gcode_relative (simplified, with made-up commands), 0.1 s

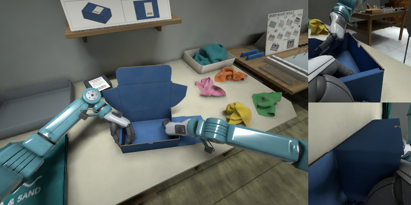R 493 -74 821, 72 8 -68, -12 99 0, 0, tips 16 38 124, 22 50 125, 2 49 124. L 400 125 825, -62 -8 -78, -12 99 -1, 9, tips 14 -36 124, 20 -58 124, 5 -61 124. Base. Head 0 47. Camera 158 0 1329, 68 0 -73, 0 -100 0

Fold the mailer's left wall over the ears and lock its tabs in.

T2 G91 G1 X0.0 Y0.0 Z0.0 A0.0 B0.0 C0.0 S12.3
T2 M100 (thumb) -0.1 1.9 0.4
T2 M100 (index) 0.0 -2.0 0.1
T2 M100 (middle) 0.0 -0.9 0.0
